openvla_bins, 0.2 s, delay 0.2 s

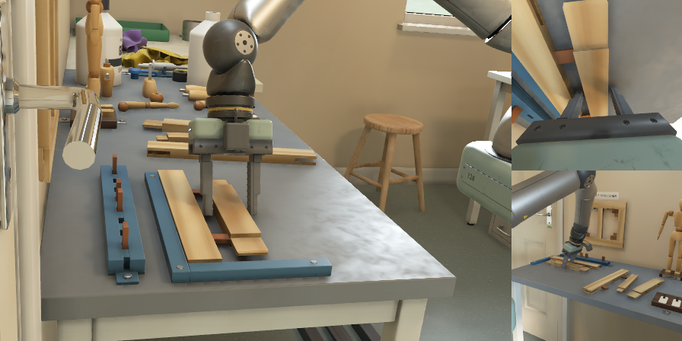R -36 51 859, 0 100 -2, 96 1 27, 52. Camera 1121, 9 -94 -32

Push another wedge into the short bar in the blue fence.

128 116 124 128 132 129 122
